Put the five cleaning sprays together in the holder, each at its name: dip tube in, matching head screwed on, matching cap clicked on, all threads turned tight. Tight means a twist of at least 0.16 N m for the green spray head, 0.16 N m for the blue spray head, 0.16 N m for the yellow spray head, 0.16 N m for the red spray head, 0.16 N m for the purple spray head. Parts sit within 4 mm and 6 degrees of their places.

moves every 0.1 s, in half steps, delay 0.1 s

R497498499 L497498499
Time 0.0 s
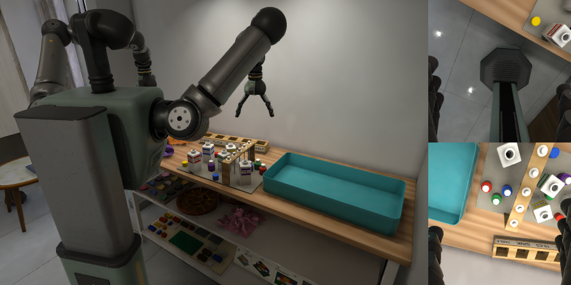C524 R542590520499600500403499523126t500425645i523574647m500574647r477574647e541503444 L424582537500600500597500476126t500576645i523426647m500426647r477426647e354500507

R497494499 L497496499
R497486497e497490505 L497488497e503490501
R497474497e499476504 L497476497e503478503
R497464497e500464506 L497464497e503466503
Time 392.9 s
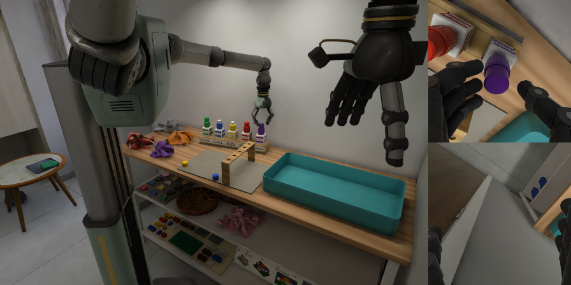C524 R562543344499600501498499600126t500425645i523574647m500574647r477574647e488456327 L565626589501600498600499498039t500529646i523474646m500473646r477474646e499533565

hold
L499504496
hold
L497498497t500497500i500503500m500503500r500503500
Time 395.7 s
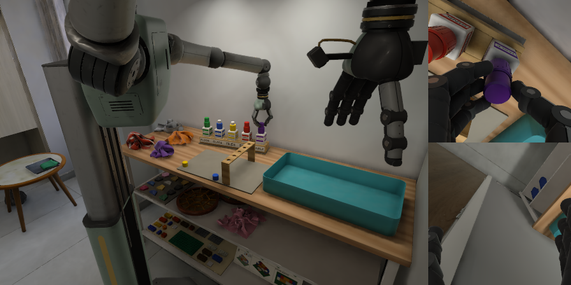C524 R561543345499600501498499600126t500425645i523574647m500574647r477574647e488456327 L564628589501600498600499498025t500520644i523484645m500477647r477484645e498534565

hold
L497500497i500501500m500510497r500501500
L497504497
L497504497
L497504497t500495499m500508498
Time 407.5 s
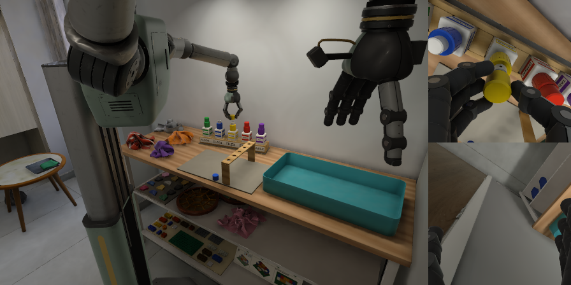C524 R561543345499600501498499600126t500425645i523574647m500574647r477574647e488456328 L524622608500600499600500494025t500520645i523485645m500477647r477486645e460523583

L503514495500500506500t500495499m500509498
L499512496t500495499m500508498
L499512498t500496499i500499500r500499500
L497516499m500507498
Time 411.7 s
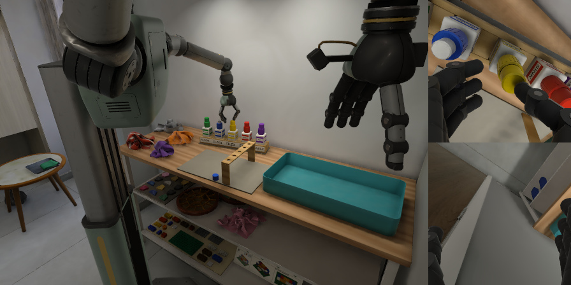C524 R561544343499600501498499600126t500425645i523574647m500574647r477574647e489456328 L520626607506600499600494495036t500526642i523474646m500472646r477473646e455520583

L487502500t500504505
L493492498t500503504
L510490497
L524492497
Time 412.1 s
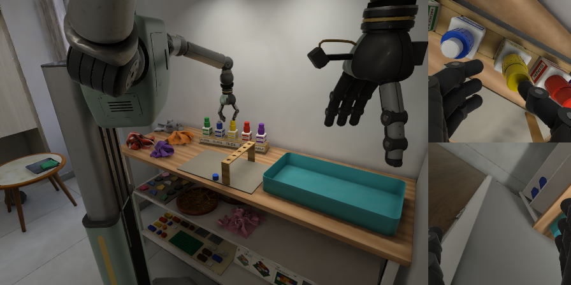C524 R562543345499600501498499600126t500425645i523574647m500574647r477574647e488456328 L518624608502600498600498494040t500530647i523473646m500472646r477473646e456521583

L529498493t500499500
L527504493t500498498
L515514495t500498497
L503520497
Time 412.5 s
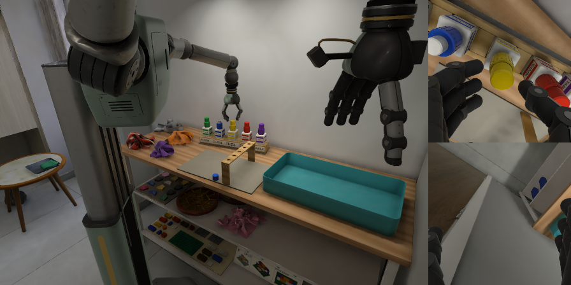C524 R561543345499600501498499600126t500425645i523574647m500574647r477574647e488456328 L525625607500600498600500494040t500530647i523473646m500473646r477473646e462525582

L496524499
L495522497
L495512497
hold
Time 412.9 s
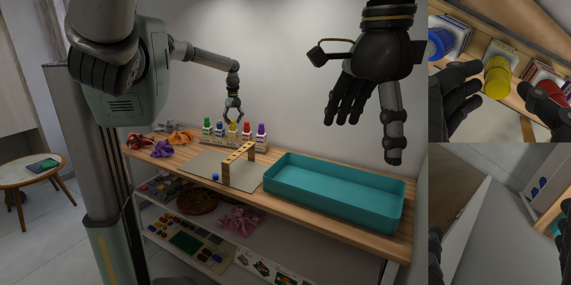C524 R561543345499600501498499600126t500425645i523574647m500574647r477574647e488456328 L525629607500600498600500494039t500529645i523473646m500473646r477473646e463527582

hold
Lt500498500i500501500m500501500r500501500
Lt500495500i500504500m500505500r500505500
L497498499
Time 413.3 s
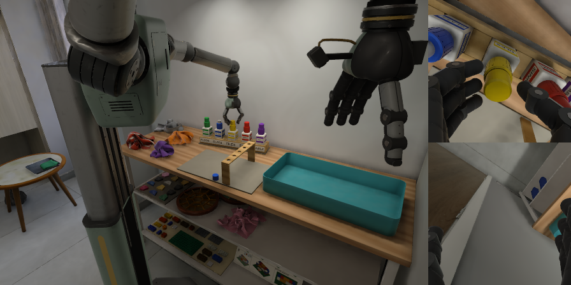C524 R561543345499600501498499600126t500425645i523574647m500574647r477574647e488456328 L525630607500600498600500494037t500528645i523474646m500474646r477474646e463527582

Lt500495500i500504500m500505500r500505500
Lt500495500i500504500m500505500r500505500
Lt500495500i500504500m500505500
Lt500498500i500501500m500501500r500501500
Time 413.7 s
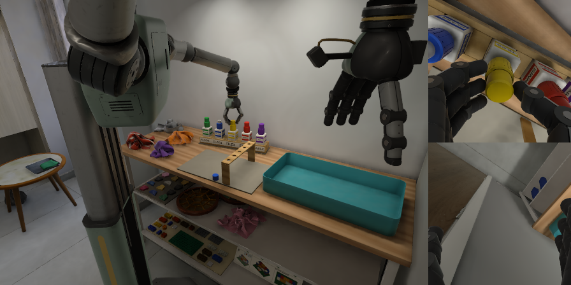C524 R561543345499600501498499600126t500425645i523574647m500574647r477574647e488456328 L525630607500600498600500494027t500523645i523480646m500478647r477481646e463527582

Lt500496498i500501499m500502499r500501499
Lt500494497i500501499m500504498r500501499
L497494499
L497492499t500494499i500503500m500507499r500503500
L499490498
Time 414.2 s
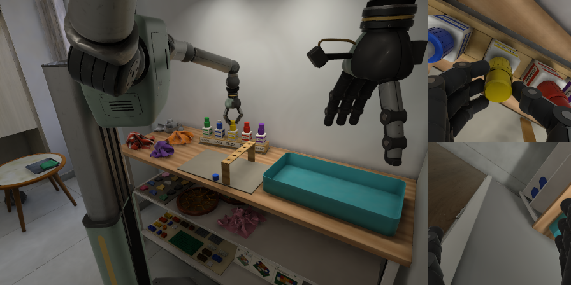C524 R561543345499600501498499600126t500425645i523574647m500574647r477574647e488456328 L525630607500600498600500494026t500521644i523481645m500477646r477481646e463527582

L499490496
Lt500494499i500502500m500508498r500502500
Lt500493498m500509498
L497496499i500502500r500502500
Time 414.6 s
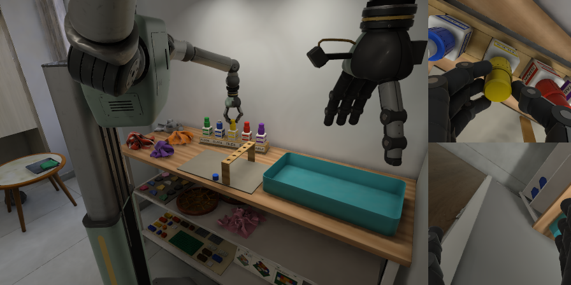C524 R561543345499600501498499600126t500425645i523574647m500574647r477574647e488456328 L525628607500600498600500494026t500520645i523483646m500477647r477484646e463526582

Lm500510498
hold
Lt500495499i500499500m500508498
L497500497t500497499m500507498r500499500
L497504497t500498499m500506498r500498500
L497504497t500498499i500498500
L497504499t500498500m500504499
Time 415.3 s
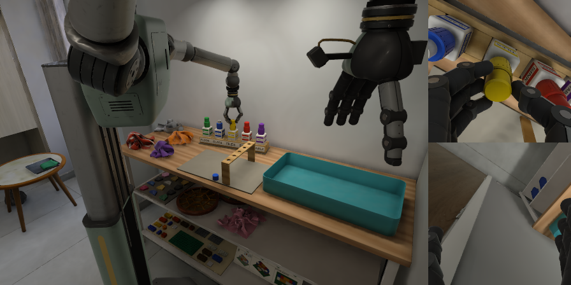C524 R561543345499600501498499600126t500425645i523574647m500574647r477574647e488456328 L525629607500600498600500494026t500521645i523484646m500477647r477485646e463527582

Lt500499500i500500501m500501500r500501500e508498499
Lt500499500i500501500m500499500r500501500
Lt500500499i500501500m500499500
Lt500501500i500499500m500499500r500499500
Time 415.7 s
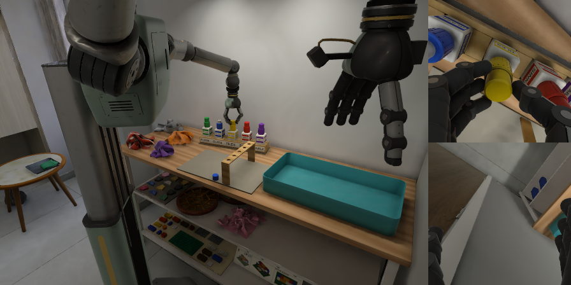C524 R561543345499600501498499600126t500425645i523574647m500574647r477574647e488456328 L525630607500600498600500494028t500522645i523483646m500476647r477485646e463526582

Li500498500m500499500r500498500
Lt500503500i500496500m500497500r500496500
Lt500506500i500493500m500494500r500491501
L499498496t500506500i500492501m500496500r500491501
Lm500499500r500492501
